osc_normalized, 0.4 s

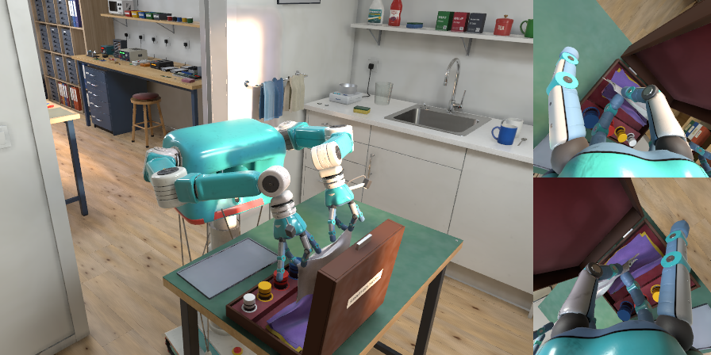R 669 -178 227, 42 10 -90, -88 -21 -43, 1, tips 0 -8 121, 81 0 120, 0 6 120, -76 0 122. L 619 38 230, 42 10 -90, 88 20 43, 0, tips 0 7 121, 75 0 122, 0 -6 119, -75 0 122. Base. Camera 1324 -772 847, -73 54 -41, 59 81 2

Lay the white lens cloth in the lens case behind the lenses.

[0.222, -0.124, -0.191, 0.017, -0.077, 0.000, 1.00, 0.000, 0.000, 0.000, 0.000, 0.000, 0.000, 0.000, 0.000, 0.000, 0.000, 0.000, 0.000, 0.224, -0.126, -0.193, 0.019, -0.073, 0.001, 1.00, 0.000, 0.000, 0.000, 0.000, 0.000, 0.000, 0.000, 0.000, 0.000, 0.000, 0.000, 0.000, 0.000, 0.000, 0.000]
